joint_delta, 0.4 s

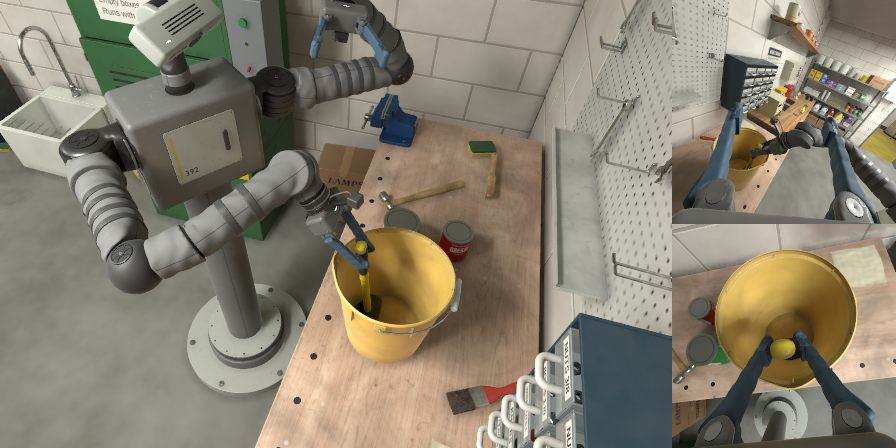R joints 90 8 -75 98 -147 99 21, 560 145 278, 48 36 -80, 60 -80 0, 30. L joints 72 76 4 138 -109 86 26, 350 253 619, 86 -51 -7, -49 -85 18, 124. Camera 997 -255 1045, -53 39 -75, 58 81 1

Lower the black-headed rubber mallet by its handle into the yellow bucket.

R509507471507518467529491 L499500501500500500500500
